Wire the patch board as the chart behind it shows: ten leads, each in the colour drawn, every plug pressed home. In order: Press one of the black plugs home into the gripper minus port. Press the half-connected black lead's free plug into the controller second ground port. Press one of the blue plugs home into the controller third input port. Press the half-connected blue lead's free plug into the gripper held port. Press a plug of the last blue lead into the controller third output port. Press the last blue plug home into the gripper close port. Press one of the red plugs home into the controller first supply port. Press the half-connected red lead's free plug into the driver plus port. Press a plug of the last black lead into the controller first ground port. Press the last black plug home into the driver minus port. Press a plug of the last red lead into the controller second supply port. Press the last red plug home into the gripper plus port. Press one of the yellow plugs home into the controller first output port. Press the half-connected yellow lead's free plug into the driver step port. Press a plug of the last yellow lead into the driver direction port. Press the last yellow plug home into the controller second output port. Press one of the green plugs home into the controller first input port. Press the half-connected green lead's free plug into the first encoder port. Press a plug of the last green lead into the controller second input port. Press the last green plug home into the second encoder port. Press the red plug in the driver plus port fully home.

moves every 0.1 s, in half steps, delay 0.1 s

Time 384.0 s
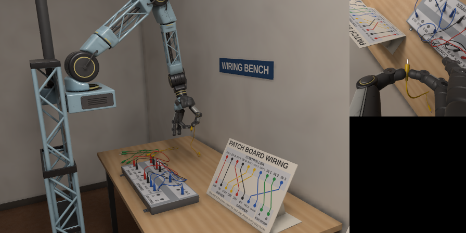C514 R516617662525590464421540546004t500484658i530594676m500512661r470595676e477445658

R461498491510558472500
R461498491510560474500
R462498488511562476500
R462500488515562478500
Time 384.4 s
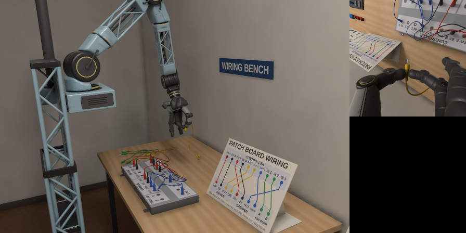C514 R509617660527588461452547574004t500484658i530594676m500512661r470595676e472444666

R462500488516562478500
R462502488518562477500e475492522
R464502487517560475500e471494528
R467504488517558473500e466498537
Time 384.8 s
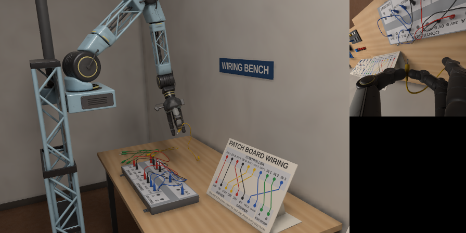C514 R501617658524589461499541591004t500484658i530594676m500512661r470595676e466443671

R466504491513558470500e461504545
R466506491511558469500e458510553
R466506493508558468500e456518558
R466508491504560463500e456526565
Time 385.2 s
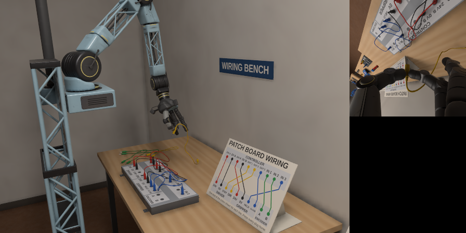C514 R494618656526587459545527585004t500484658i530594676m500512661r470595676e458444680

R464510492499564461500
R464514492494568461500
R464522492489570464500
R461538491482570469500
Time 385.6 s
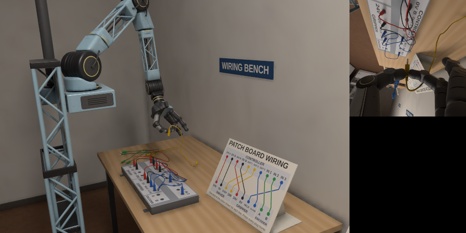C514 R486620654526579444584509553004t500484658i530594676m500512661r470595676e451451693

R464558492480562478500e549594538
R473586494484540489500e563608529
R485606496490522498500
R489614496494514501500
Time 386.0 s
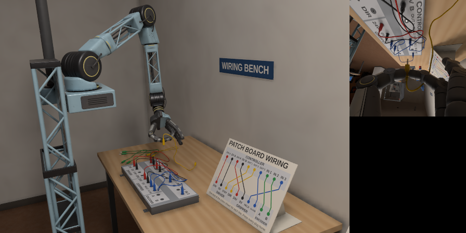C514 R479635652512568428599501517004t500484658i530594676m500511661r470595676e458470702

R490618498496512502500
R494610496e527612521
R497592497500502500500e516590517
R498566501
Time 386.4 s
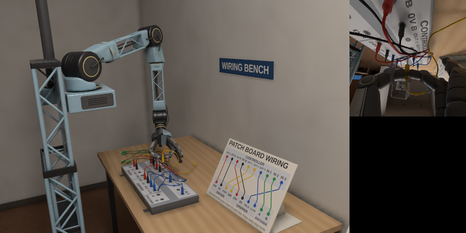C514 R478658651506566425600502510004t500484658i530594676m500511661r470595676e466496709

R498542501t500516490m500475483
R500522500
Rt500515491m500477484r500499501
Rt500511494i500498501m500481489r500497501
